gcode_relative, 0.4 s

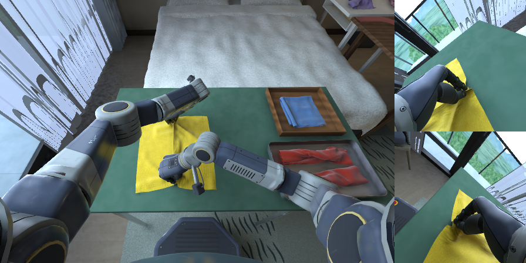R 284 87 830, 0 1 -100, -5 100 1, 0, tips 13 42 124, 23 44 123, 4 51 125, -10 43 56, -22 42 51. L 573 112 815, 7 1 -100, -1 -100 -1, 0, tips 15 -38 125, 25 -48 125, 6 -49 125, -10 -41 57, -21 -41 52. Base. Head 0 57. Camera 71 0 1461, 56 0 -83, 0 -100 0

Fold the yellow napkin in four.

T1 G91 G1 X0.1 Y0.3 Z2.4
T2 G91 G1 X0.5 Y0.5 Z3.4 A0.0 B-0.6 C0.0 S0.0
T2 M100 (ring) 0.2 -1.9 -1.0
